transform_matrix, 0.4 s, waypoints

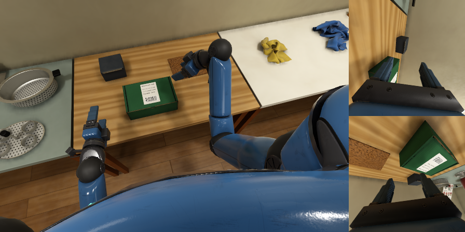R 573 -176 177, 46 45 -77, -70 71 0, 70. L 460 188 153, 97 -8 -22, 22 -2 98, 70. Base. Camera 91 -17 732, 44 -12 -89, -27 -96 0
right matrix: -0.543 -0.704 0.457 0.573 -0.542 0.710 0.449 -0.176 -0.641 -0.004 -0.768 0.177; gripper: 0.070
left matrix: 0.080 0.215 0.973 0.460 0.997 -0.017 -0.079 0.188 0.000 0.976 -0.216 0.153; gripper: 0.070
base: 0.000 0.000 0.000

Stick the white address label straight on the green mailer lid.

done
